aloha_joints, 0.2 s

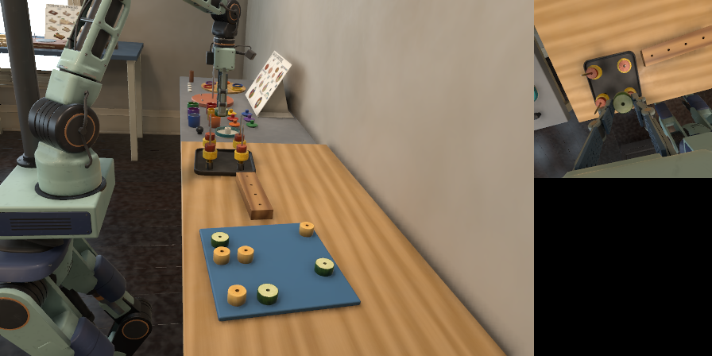R joints -47 24 -4 86 1 71 44, 398 362 210, 0 -1 -100, 0 -100 1, 39. Torso joints 344. Base. Camera 278 -940 578, 20 89 -42, 98 -17 9
[-0.828, 0.415, -0.065, 1.496, 0.019, 1.234, 0.762, 0.28, 0.344, 0.000, 0.000, 0.000]

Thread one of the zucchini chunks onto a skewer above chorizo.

[-0.895, 0.485, -0.041, 1.391, 0.016, 1.265, 0.851, 0.24, 0.344, 0.000, 0.000, 0.000]
